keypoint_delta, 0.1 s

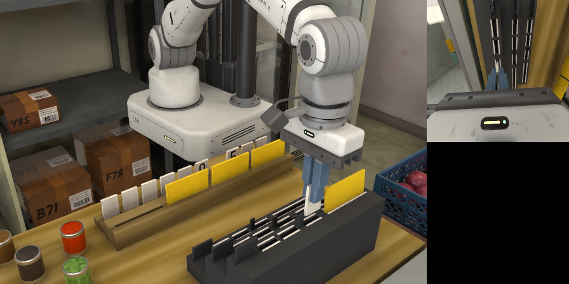R 148 391 548, 0 100 0, -60 0 80, 4. Base. Camera 558, 0 49 87, 100 1 0

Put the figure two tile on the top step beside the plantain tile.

R500516500497501503503501496
